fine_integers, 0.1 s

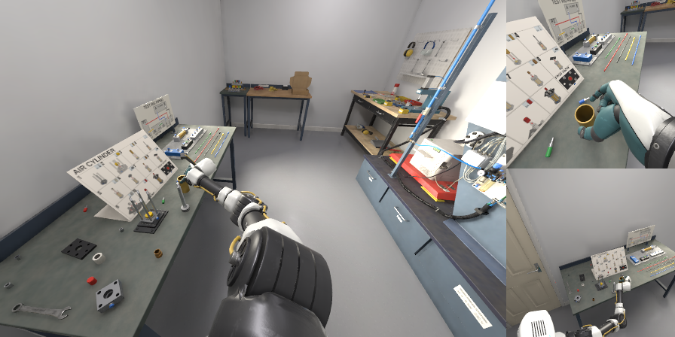R 552 -671 957, 67 23 -70, 33 -95 0, 39, tips 15 9 124, 15 84 125, 7 43 74, -10 40 66, -21 39 59. Base. Head -74 35. Camera 22 -92 1510, 21 -79 -58, -96 -27 1
55208,-67064,95653,-27500,-4613,-11513,3949,1503,917,12418,1533,8413,12545,659,4321,7409,-963,4027,6574,-2136,3935,5922,0,0,0,-13001,6077

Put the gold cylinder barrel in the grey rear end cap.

55899,-66806,94422,-27525,-4609,-11517,3990,1513,887,12418,1535,8431,12545,659,4322,7419,-964,4030,6587,-2094,3956,5849,11,16,0,-12986,6083
